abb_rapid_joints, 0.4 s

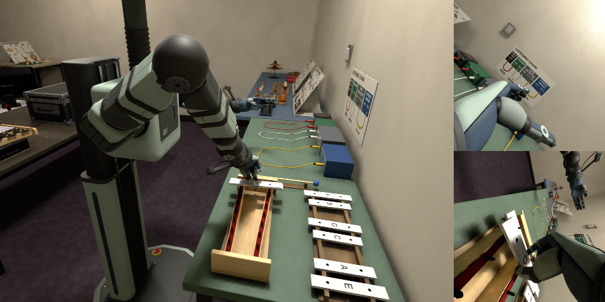R joints 131 24 33 132 1 17 -100, 412 -26 87, 44 2 -90, 0 100 2, 15, tips 13 20 105, 13 59 105, 5 37 55, -9 36 49. L joints 117 129 44 142 -14 5 -27, 403 329 249, 68 -72 15, -72 -69 -4, 81, tips 13 10 103, 18 -89 104, 3 -89 105, -11 -90 102. Torso joints 656. Base. Camera 458 -742 528, -17 89 -43, 98 20 2
T_ROB_R: MoveAbsJ [130.9,23.6,33.2,131.9,0.6,16.8,-100.4], vmax, fine, tool0;
T_ROB_R: g_MoveTo 15.0;
T_ROB_R: Set_thumb [12.5,20.3,104.6];
T_ROB_R: Set_index [12.9,58.5,105.4];
T_ROB_R: Set_middle [5.3,37.3,55.3];
T_ROB_R: Set_ring [-8.7,35.5,49.0];
T_ROB_L: MoveAbsJ [116.6,128.9,44.0,142.1,-14.0,5.0,-27.0], vmax, fine, tool0;
T_ROB_L: g_MoveTo 80.6;
T_ROB_L: Set_thumb [12.6,10.3,103.3];
T_ROB_L: Set_index [17.8,-89.0,104.3];
T_ROB_L: Set_middle [3.3,-89.5,105.3];
T_ROB_L: Set_ring [-10.6,-90.1,102.1];
Set_torso [655.5];
Set_base [0.0,0.0,0.0];

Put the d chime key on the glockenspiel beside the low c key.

T_ROB_R: MoveAbsJ [130.2,23.1,33.2,131.1,0.6,16.1,-99.9], vmax, fine, tool0;
T_ROB_R: g_MoveTo 0.0;
T_ROB_R: Set_thumb [12.7,28.1,102.9];
T_ROB_R: Set_index [13.7,50.3,103.8];
T_ROB_R: Set_middle [5.3,36.8,56.0];
T_ROB_R: Set_ring [-8.6,35.1,49.3];
Set_base [0.2,0.2,0.0];
